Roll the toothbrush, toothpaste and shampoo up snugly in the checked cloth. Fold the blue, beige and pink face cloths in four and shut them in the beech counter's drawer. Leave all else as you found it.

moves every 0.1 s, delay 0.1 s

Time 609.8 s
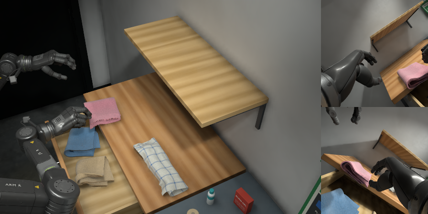C542 R423734492560566545553425539022t515528624i523566625m506566625r490540566l478539560e423715395 L404709536576564509436577492050t515485624i524421625m506420626r490460567l479461559e298749514

R508486464499496502500e513484461
R512486463498497501500e510484458
R515486464498499501500e507483458
R516487465e505483459
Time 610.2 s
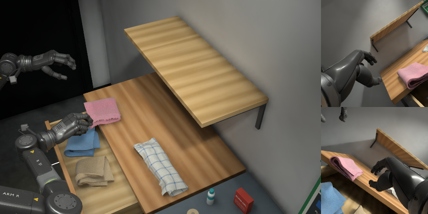C542 R428728478557568547552427544022t515528624i523566625m506566625r490540566l478539560e428708379 L404709536576564509436577492050t515485624i524421625m506420626r490460567l479461559e298749514

R518488465499500501500e502483457
R520489465499500502500e499482456
R520488465e496481456
R519489465500501501500e493481457
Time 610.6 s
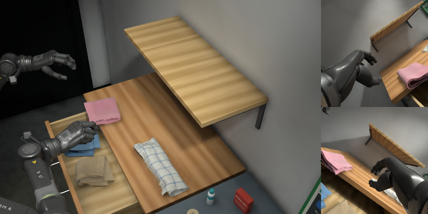C542 R436724463555570546554428544022t515528624i523566625m506566625r490540566l478539560e429701360 L404709536576564509436577492050t515485624i524421625m506420626r490460567l479461559e298749514

R519489466499501501500
R520489466
R520490465
R520489465499501501500
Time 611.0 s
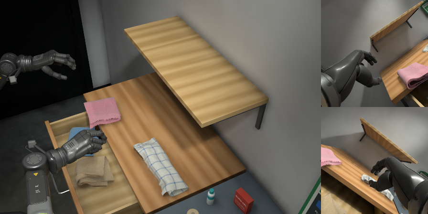C542 R444720448555571545555429545022t515528624i523566625m506566625r490540566l478539560e425693342 L404709536576564509436577492050t515485624i524421625m506420626r490460567l479461559e298749515

R519488466e479480463
R518488466e476481465
R518488466500501501500e474484466
R518488466e473486470
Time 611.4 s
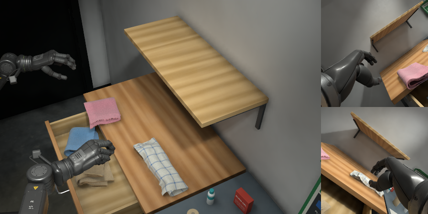C542 R452715433554572543556431545022t515528624i523566625m506566625r490540566l479539560e415685325 L404709536576564509436577492050t515485624i524421625m506420626r490460567l479461559e298749514

R518487466499502500500
R517487466499502500500
R516487465499502501500
R516487465500503501500
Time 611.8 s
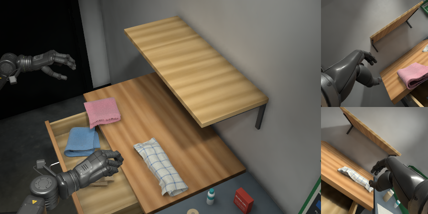C542 R460710418555573541558432544022t515528624i523566625m506566625r490540566l479539560e404680313 L404708535576564509436577492050t515485624i524421625m506420626r490460567l479461559e298749514

R516486466500503500500
R516487466499503501500
R515487467499503501500
R513488470500503500500
